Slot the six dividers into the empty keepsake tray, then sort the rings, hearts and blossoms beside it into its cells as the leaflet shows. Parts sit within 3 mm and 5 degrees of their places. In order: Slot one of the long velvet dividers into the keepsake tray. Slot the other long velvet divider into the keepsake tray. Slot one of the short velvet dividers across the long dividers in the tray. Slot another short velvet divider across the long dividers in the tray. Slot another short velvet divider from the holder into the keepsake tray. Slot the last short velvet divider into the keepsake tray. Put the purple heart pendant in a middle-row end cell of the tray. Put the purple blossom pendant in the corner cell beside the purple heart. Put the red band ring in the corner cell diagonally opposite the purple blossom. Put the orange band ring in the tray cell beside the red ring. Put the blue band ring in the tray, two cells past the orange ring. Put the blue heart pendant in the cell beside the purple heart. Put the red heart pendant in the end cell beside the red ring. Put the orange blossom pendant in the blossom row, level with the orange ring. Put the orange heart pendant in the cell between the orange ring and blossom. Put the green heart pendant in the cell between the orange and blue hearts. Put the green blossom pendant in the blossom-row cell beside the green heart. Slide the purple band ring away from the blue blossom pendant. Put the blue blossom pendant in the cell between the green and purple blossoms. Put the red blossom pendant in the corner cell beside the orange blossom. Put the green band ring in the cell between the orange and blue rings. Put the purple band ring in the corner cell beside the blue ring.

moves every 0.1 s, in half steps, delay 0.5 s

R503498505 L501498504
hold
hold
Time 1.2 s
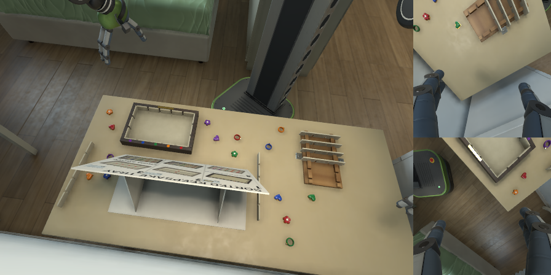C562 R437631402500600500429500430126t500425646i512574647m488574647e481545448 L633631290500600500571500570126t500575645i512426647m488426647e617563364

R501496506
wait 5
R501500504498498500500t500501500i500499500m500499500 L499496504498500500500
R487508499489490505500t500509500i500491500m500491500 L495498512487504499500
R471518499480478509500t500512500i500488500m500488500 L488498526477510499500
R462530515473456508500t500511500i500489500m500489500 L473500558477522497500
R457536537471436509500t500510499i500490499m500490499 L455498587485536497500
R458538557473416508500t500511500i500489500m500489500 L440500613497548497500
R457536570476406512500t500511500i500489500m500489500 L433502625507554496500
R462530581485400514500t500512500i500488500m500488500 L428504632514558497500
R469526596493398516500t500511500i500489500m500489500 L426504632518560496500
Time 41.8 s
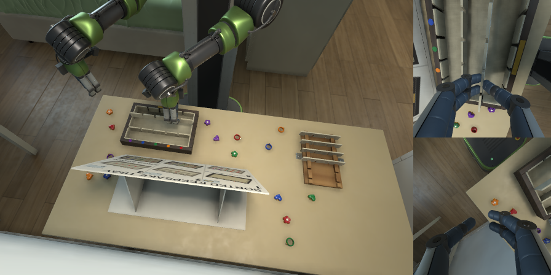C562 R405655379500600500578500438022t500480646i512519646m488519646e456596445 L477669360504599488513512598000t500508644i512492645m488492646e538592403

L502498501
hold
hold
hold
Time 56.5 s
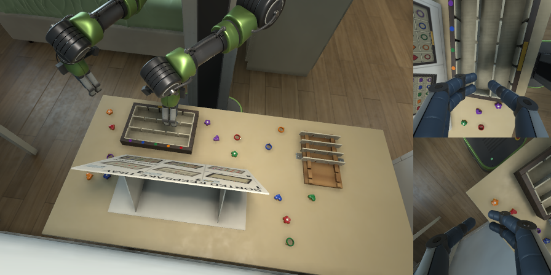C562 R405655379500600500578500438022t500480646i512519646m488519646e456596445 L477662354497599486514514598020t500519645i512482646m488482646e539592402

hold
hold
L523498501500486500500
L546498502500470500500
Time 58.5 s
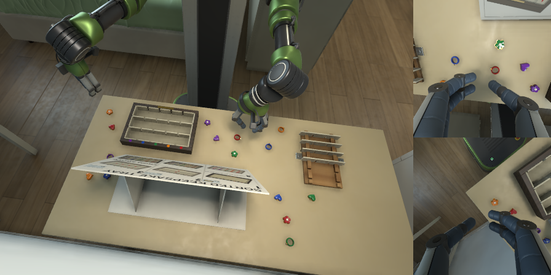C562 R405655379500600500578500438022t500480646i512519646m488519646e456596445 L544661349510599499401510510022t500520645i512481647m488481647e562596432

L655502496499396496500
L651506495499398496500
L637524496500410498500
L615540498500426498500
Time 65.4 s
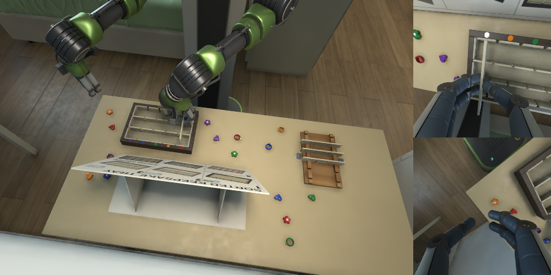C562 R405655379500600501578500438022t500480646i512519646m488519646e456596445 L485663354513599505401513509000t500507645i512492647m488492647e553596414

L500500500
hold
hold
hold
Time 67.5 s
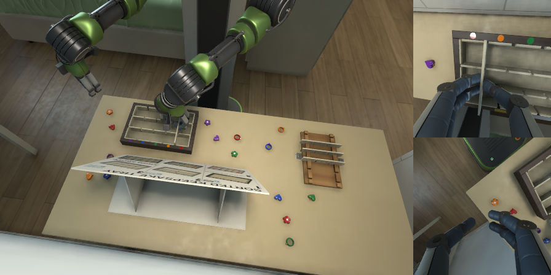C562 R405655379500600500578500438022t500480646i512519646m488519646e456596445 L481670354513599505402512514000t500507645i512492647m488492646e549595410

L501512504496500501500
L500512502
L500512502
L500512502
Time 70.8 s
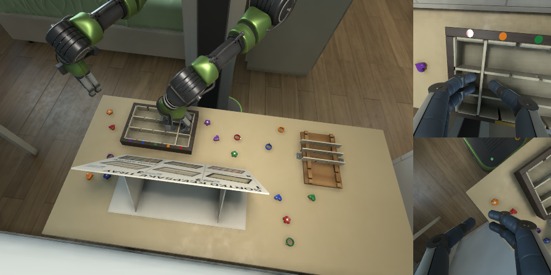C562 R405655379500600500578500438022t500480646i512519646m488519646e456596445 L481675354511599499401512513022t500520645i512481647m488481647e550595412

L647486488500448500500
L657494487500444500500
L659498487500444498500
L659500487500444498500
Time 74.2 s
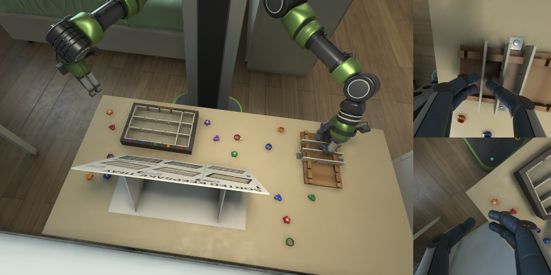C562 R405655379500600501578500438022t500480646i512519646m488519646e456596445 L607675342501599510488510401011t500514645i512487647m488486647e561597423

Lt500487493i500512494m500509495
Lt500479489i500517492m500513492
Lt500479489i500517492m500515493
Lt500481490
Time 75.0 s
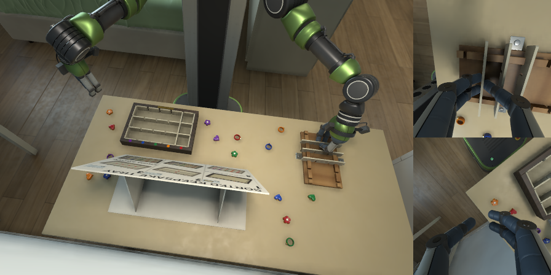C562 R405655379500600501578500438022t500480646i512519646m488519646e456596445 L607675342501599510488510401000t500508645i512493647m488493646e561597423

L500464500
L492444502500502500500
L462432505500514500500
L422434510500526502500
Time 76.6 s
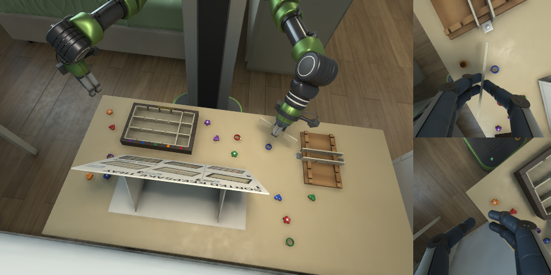C562 R405655379500600501578500438022t500480646i512519646m488519646e456596445 L561661346506599510439511421000t500508644i512493647m488493646e559595440

L338500518503552503500
L338500518503554503500
L337500516503554503500
L340500517503552503500
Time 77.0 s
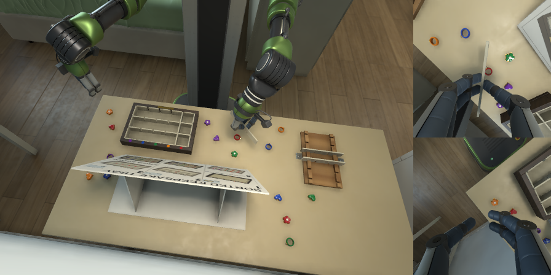C562 R405655379500600501578500438022t500480646i512519646m488519646e456596445 L532661349509599509417512446000t500508644i512493647m488493646e565596437

L350506517503548503500
L370512514502542501500
L408522509502532501500
L444526507
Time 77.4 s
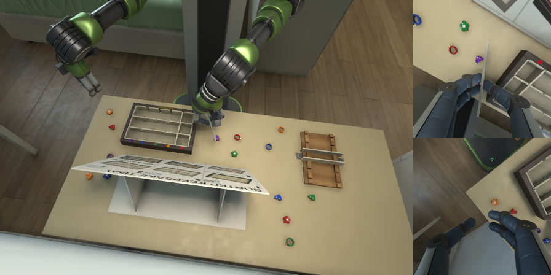C562 R405655379500600501578500438022t500480646i512519646m488519646e456596445 L504661352511599507404513475000t500508644i512493647m488493646e562597425

L476522504500508502500
L492512502
L498504500500502502500
hold
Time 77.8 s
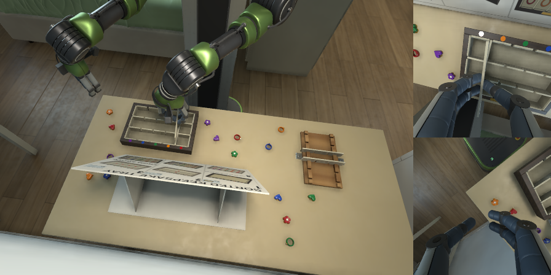C562 R405655379500600501578500438022t500480646i512519646m488519646e456596445 L478662355513599505401513505000t500508644i512493647m488493646e549595412

hold
hold
hold
hold
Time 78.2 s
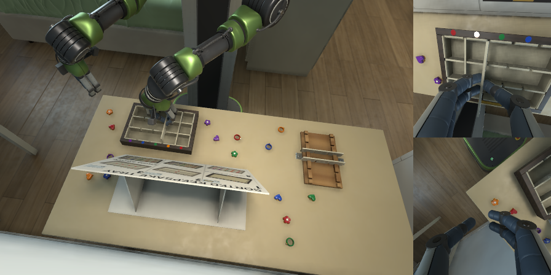C562 R405655379500600500578500438022t500480646i512519646m488519646e456596445 L470666356513599505402513514000t500508644i512493647m488493646e544594408

hold
L502500501
L504502499498498500500
L503504497
L503506497
L502508500
L502508501
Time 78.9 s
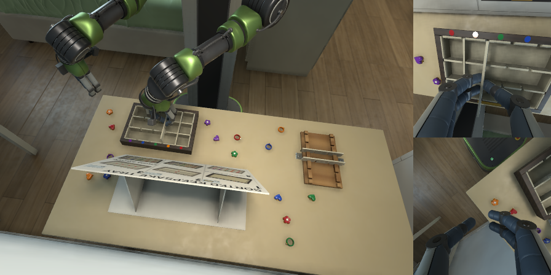C562 R405655379500600500578500438022t500480646i512519646m488519646e456596445 L470666356513599505402512514000t500508644i512493647m488493646e544594407

L500510502
L500510502
L500508500
L502506500
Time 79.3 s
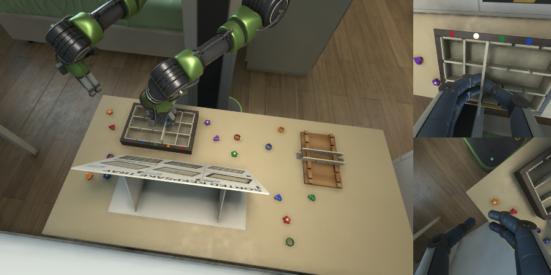C562 R405655379500600500578500438022t500480646i512519646m488519646e456596445 L470667355513599504402512513000t500508644i512493647m488493646e544594407

L502504500t500482491i500518490
L502504501496498501500
L502504501492498502500
L503506503490500502500
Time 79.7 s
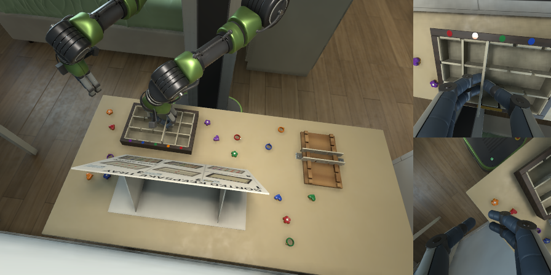C562 R405655379500600500578500438022t500480646i512519646m488519646e456596445 L470669355513599504402512513000t500508644i512493647m488493646e543594407

L501508504492500502500
L501510504494500501500
L501510504496500501500
L502510501
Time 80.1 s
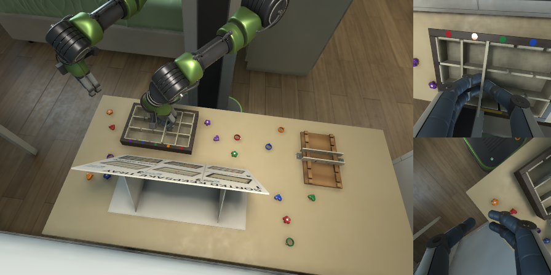C562 R405655379500600500578500438022t500480646i512519646m488519646e456596445 L470670355512599503401512512000t500508644i512493647m488493646e543594407

L502512501
L502514501
L500512502
L500512502
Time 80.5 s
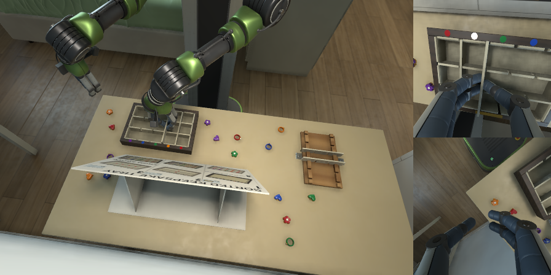C562 R405655379500600500578500438022t500480646i512519646m488519646e456596445 L470672355511599499401511512000t500508644i512493647m488493646e544594409

L502510501
hold
hold
Lt500483492i500517492
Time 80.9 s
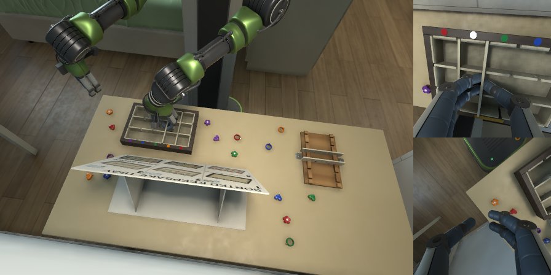C562 R405655379500600500578500438022t500480646i512519646m488519646e456596445 L470674355511599498401511512000t500508644i512493647m488493646e544594409

Lt500492497i500508497m500507497
Lt500501500i500500501m500499500
Lt500502500i500498500m500498500
Lt500503500i500497500m500497500
Lt500503500i500496499m500496500
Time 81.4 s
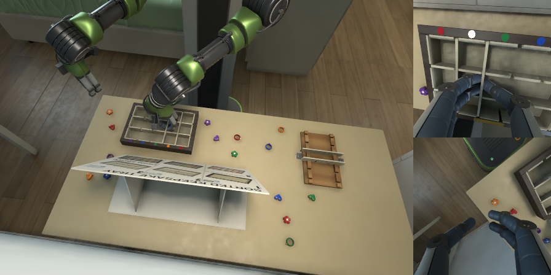C562 R405655379500600500578500438022t500480646i512519646m488519646e456596445 L470676355511599498401511512000t500508645i512493647m488493646e544594408

L500498502t500509500i500490499m500492500
Lt500509500m500492500
Lt500506500i500493500
hold
Lm500498500
L506486501
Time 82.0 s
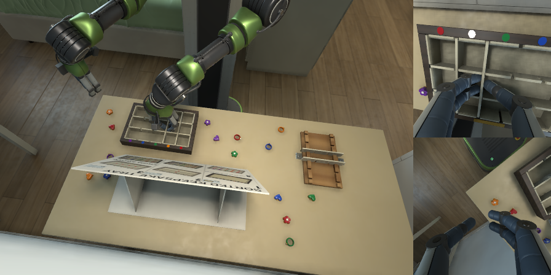C562 R405655379500600500578500438022t500480646i512519646m488519646e456596445 L470676355511599498401511512005t500512645i512490647m488490646e544594408

L514468499500496500500
L542456496498486500500
L578458492500474500500
L616470485500464500500
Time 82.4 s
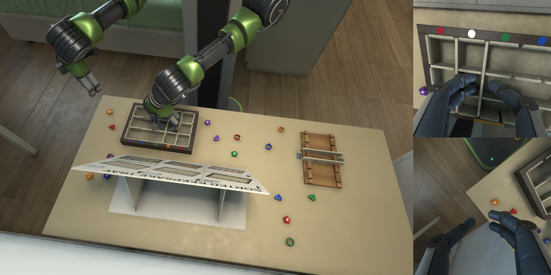C562 R405655379500600500578500438022t500480646i512519646m488519646e456596445 L470676355511599498401511512021t500519645i512482646m488482646e544594408

L641484479500456500500
L653496478500452500500
L657500477500450500500
L657500477500448498500
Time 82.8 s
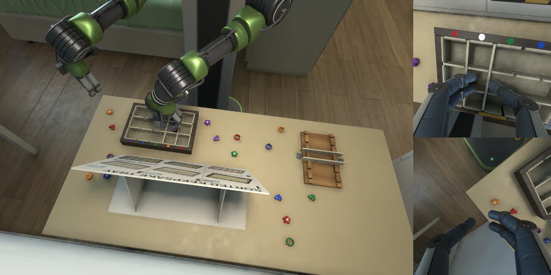C562 R405655379500600501578500438022t500480646i512519646m488519646e456596445 L474671354511599498401511507021t500519645i512482646m488481646e547595410

L657500477500448498500
L657500477500448498500
L657500477498450499500
L657500477498450499500
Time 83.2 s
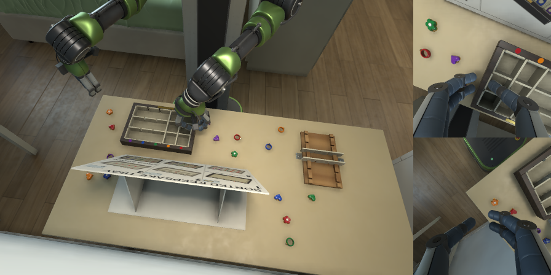C562 R405655379500600500578500438022t500480646i512519646m488519646e456596445 L499668351510599502402510481021t500519645i512482646m488481646e559597420

L657500477500448498500
L657500477500448498500
L659500477500448498500
L659500477499450496500
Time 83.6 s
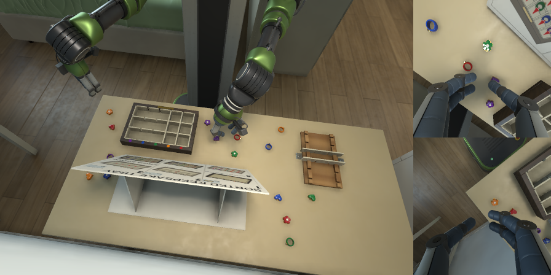C562 R405655379500600500578500438022t500480646i512519646m488519646e456596445 L526668346509599506414510451021t500519645i512482646m488481646e564596431

L659500477499450496500
L659500477500450498500
L659500477500448498500
L651502477500452498500
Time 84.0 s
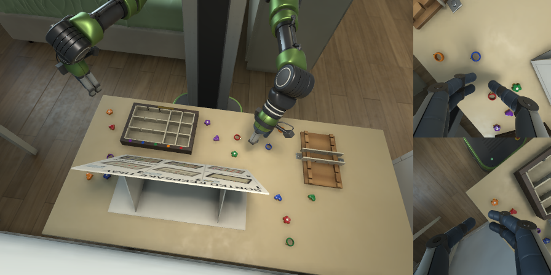C562 R405655379500600500578500438022t500480646i512519646m488519646e456596445 L554668342506600508433510426021t500519645i512482646m488481646e561596436

L639506479500456498500
L609514484500466498500
L575520488500476498500
L542518494501486498500
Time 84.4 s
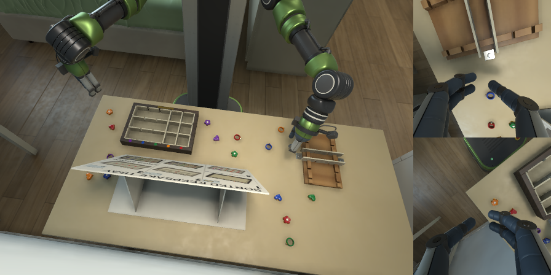C562 R405655379500600500578500438022t500480646i512519646m488519646e456596445 L582668338503600509459509409021t500519645i512482646m488481646e559596430

L518510498
L504504501500498498500
hold
hold
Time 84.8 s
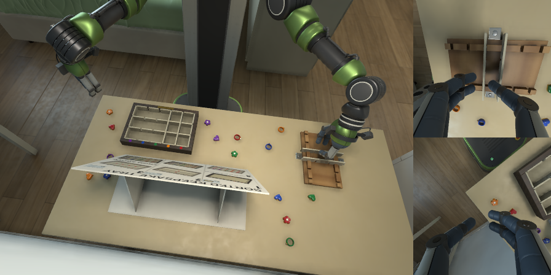C562 R405655379500600500578500438022t500480646i512519646m488519646e456596445 L603669334500600509481509402021t500519645i512482646m488481646e563597420

hold
hold
L494506501t500496500i500505500m500504500
L488514503
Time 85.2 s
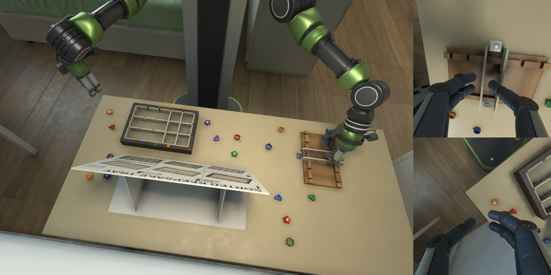C562 R405655379500600500578500438022t500480646i512519646m488519646e456596445 L608672333501600510487510401021t500519645i512482646m488481646e565596417

L488518503m500504500
L492514502t500496500i500505500m500504500
L498508500t500496500i500505500m500504500
Lm500504500
Lt500496500i500505500m500504500
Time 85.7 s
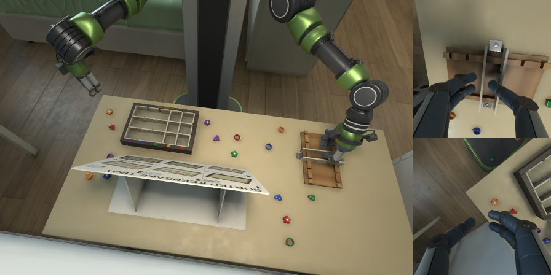C562 R405655379500600501578500438022t500480646i512519646m488519646e456596445 L607672333501600510487510401018t500518645i512483647m488482646e565596417

Lt500496500i500505500m500504500
Li500505500m500504500
Lt500501500i500501500m500505500
Li500500499m500505500
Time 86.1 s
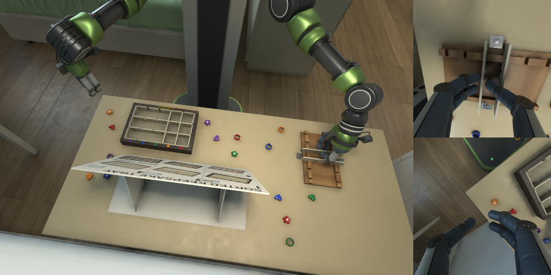C562 R405655379500600500578500438022t500480646i512519646m488519646e456596445 L606675333501600510487510401008t500513645i512489647m488487646e565596417

L499500502t500497499i500504498m500502499
Lt500487495i500510496m500506497
Lt500480490i500515493m500511493
Lt500479489i500517492m500514493
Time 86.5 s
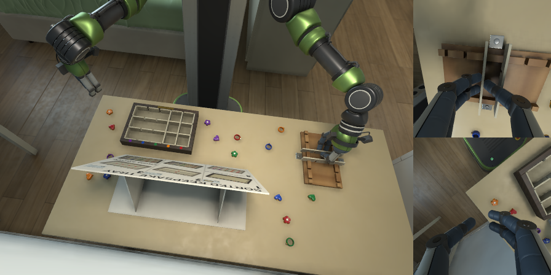C562 R405655379500600500578500438022t500480646i512519646m488519646e456596445 L606675333501600510487510401002t500510645i512492647m488491647e565596417

Lt500481490m500515493
L502498501t500482491i500518492
hold
hold
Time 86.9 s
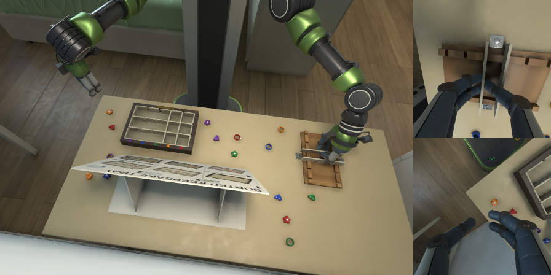C562 R405655379500600500578500438022t500480646i512519646m488519646e456596445 L606675333501600510487510401000t500509645i512493647m488493646e565596417

L500500502
hold
hold
L500492502
